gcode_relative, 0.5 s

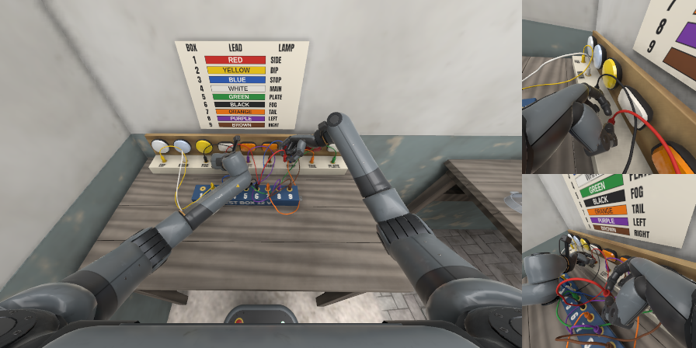R 621 -92 162, -47 60 -65, 85 50 -15, 1, tips 17 34 108, 25 58 109, 6 45 63, -14 43 56. L 718 161 70, 71 -16 -68, -12 -99 12, 6, tips 18 -32 108, 25 -62 109, 6 -46 63, -14 -43 56. Base. Head 0 49. Camera 129 0 631, 66 0 -75, 0 -100 0

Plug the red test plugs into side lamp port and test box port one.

T1 G91 G1 X-3.5 Y66.4 Z-0.7 A0.6 B0.1 C0.5 S0.2
T2 G91 G1 X-73.1 Y41.9 Z69.6 A8.5 B6.9 C-5.3 S10.7
T2 M100 (thumb) 0.0 3.5 0.1
T2 M100 (index) 0.1 -2.5 0.0
T2 M100 (middle) 0.0 1.4 10.3
T2 M100 (ring) 0.3 3.0 9.3
